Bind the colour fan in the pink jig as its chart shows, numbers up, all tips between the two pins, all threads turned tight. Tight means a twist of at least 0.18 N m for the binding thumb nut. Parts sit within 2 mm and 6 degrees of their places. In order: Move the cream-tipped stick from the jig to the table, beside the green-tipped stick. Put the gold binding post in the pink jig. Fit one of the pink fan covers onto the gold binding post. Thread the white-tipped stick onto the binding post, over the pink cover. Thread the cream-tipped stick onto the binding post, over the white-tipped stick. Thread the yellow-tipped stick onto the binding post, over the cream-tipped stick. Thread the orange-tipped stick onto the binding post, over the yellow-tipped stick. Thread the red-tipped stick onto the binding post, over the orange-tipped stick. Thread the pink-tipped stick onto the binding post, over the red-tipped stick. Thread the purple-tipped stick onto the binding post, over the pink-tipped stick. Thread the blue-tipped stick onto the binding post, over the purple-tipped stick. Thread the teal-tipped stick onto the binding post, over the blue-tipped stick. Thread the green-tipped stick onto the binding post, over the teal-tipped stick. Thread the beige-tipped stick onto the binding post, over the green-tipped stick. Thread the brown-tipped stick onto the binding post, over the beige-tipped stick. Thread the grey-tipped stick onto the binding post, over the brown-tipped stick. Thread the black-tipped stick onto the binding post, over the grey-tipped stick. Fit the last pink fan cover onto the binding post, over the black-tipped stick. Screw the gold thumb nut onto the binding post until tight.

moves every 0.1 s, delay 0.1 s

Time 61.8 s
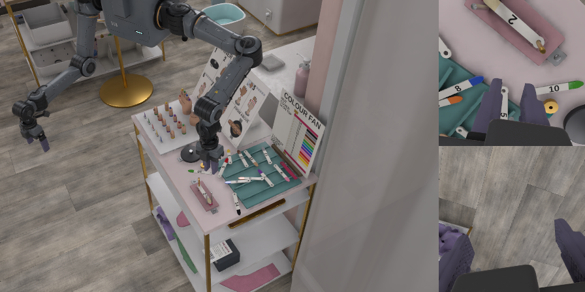C546 R290852593500600500414500551094e338792669 L491808517503600495420506560024e526715578

L510503518500539496500
L510504518501539496500
L510504517500540495500
Re499500500 L510503517500539495500e512501518
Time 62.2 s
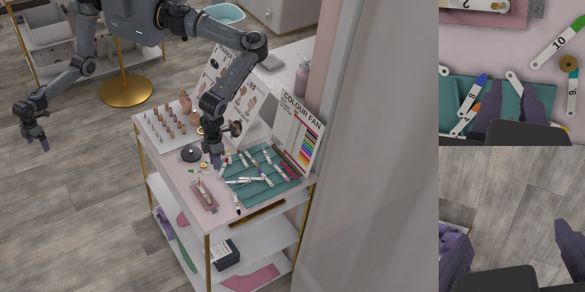C546 R290852593500600500414500551094e338792669 L495810525506599492470510595024e532714585

L510504518501539495500e511502519
L509504518501539494500e510501518
L511504518501539494500
L511503518502539494500
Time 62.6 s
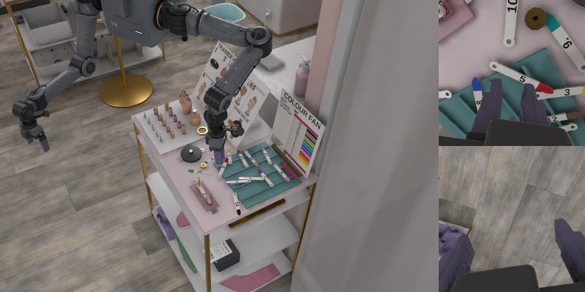C546 R290852593500600500414500551094e338792669 L500812532508599488530509595024e536715593

L510503518502539493500
L510504517501539493500
L510504517502539493500
L510504517502537493500e507497519
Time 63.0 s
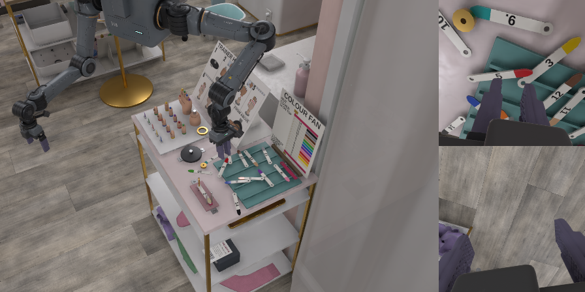C546 R290851593500600500414500551094e338792669 L504813540510598485580501560024e540713601

L508504516502534494500e506498518
L506508512502525495500e502498511
L504510507501516497500
L502506502500508498500
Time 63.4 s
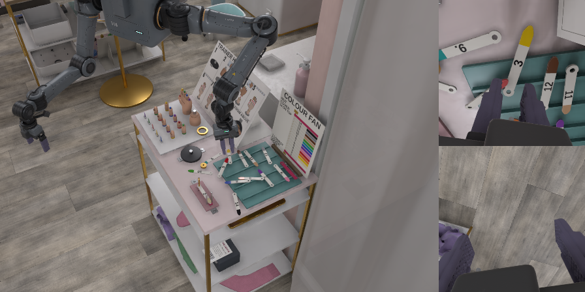C546 R290852593500600500414500551094e338792669 L508816547511598483598491515024e542712608

L501502501
hold
hold
L501507504500500501500
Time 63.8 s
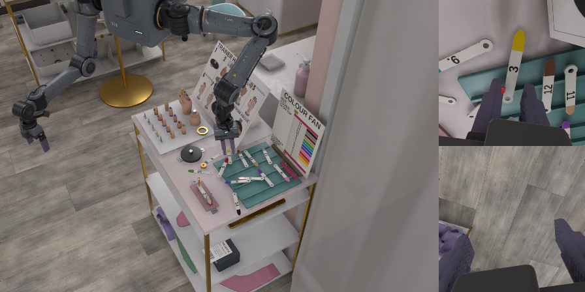C546 R290852593500600500414500551094e338792669 L508817548512598482599489508024e542711608

L501514507500500502500
L501516505500500502500
L501514501
L501510499
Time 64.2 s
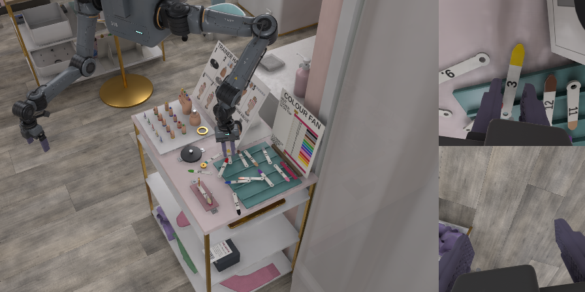C546 R290852593500600500414500551094e338792669 L509823550510598482599492508024e542711608

L500505499
L500502500
hold
hold
L500500499500500500476
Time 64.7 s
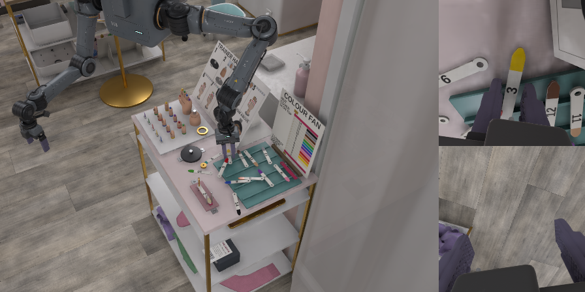C546 R290852593500600500414500551094e338792669 L509825550510598482599492508024e542712606

hold
L500500500
hold
hold
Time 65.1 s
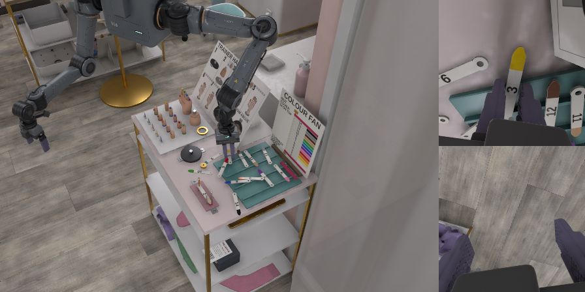C546 R290852593500600500414500551094e338792669 L509825549510598482599492508013e542712606

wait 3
L500499500
L500497500
L501489497500498500500
L501482493500494501500
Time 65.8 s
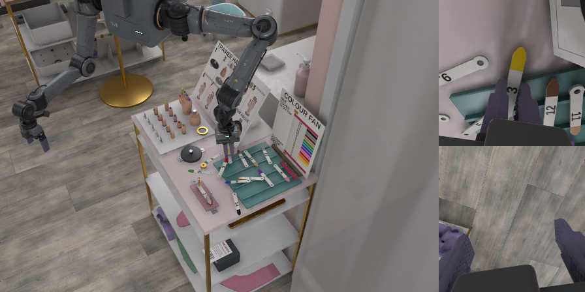C546 R290852593500600500414500551094e338792669 L509824549510598482599492508013e542712607

L497483488499481504500e500504500
L493488484499468506500e496507490
L491493482499462507500e495507484
L490496481499460507500
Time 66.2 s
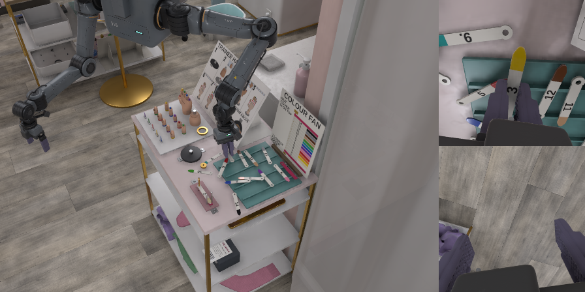C546 R290851593500600500414500551094e338792669 L507817544509598484590499543013e542713606

L491497482499460507500
L491496482499461506500
L491496482499461506500
L490496481499460506500
